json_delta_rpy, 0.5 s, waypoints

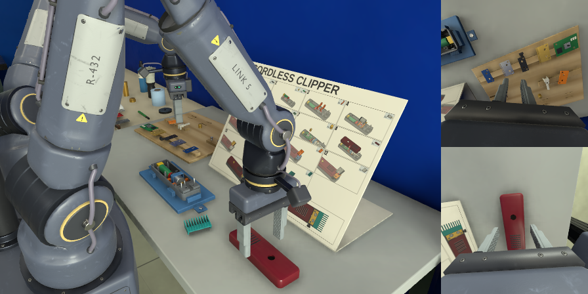R 348 -298 40, 0 0 -100, -100 2 0, 68. L 464 219 93, 0 0 -100, 36 93 0, 26. Base. Camera 17 -665 469, 50 74 -44, 82 -57 -3

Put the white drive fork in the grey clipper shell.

{"right": {"position": {"x": 0.2, "y": -0.2, "z": -0.1}}, "left": {"position": {"x": 44.1, "y": 77.3, "z": -9.6}, "rotation": {"roll": 0.1, "pitch": -0.1, "yaw": 24.1}}}
